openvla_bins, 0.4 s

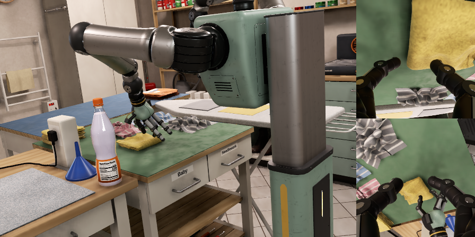R 80 -194 1609, 0 94 34, 30 33 -89, 34, tips 0 -27 145, 23 103 129, 0 25 146, -23 103 129. L -123 56 1596, 22 80 55, -76 -21 61, 41, tips 0 30 145, 23 -103 129, 0 -29 147, -23 -103 129. Base. Camera 1347, -10 -97 -24

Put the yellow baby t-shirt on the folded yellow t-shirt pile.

128 128 128 128 128 128 69 128 128 128 128 128 128 128 128 128 128 128 128 130 135 130 144 132 111 83 128 128 128 128 128 128 128 128 128 128 128 128 128 128 128
